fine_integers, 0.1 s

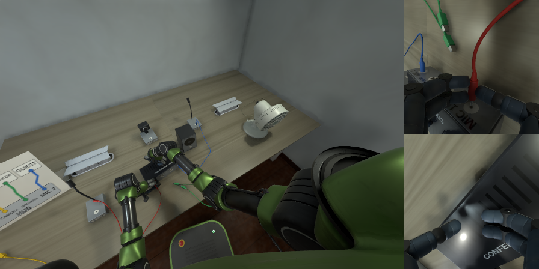R 587 152 824, 9 22 -97, -37 -90 -24, 26, tips 0 -22 129, 12 21 130, -12 21 130. L 447 165 790, 23 -62 -75, -28 70 -66, 6, tips 0 13 127, 12 -10 130, -12 -10 131. Base. Camera 106 -21 1630, 60 -18 -78, -28 -96 0
58672,15249,82370,-28483,5601,-738,2588,0,-2226,12949,1152,2093,12981,-1152,2051,12989,44703,16459,79040,-5275,27806,-10517,611,0,1298,12711,1151,-1030,13027,-1152,-1016,13082,0,0,0

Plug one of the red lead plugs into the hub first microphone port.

58577,15191,81533,-28490,5606,-742,2666,0,-2223,12956,1152,2142,13031,-1151,2140,13077,45450,16385,78598,-5300,27779,-10515,0,0,715,12407,1151,-549,12791,-1152,-551,12812,-3,1,0
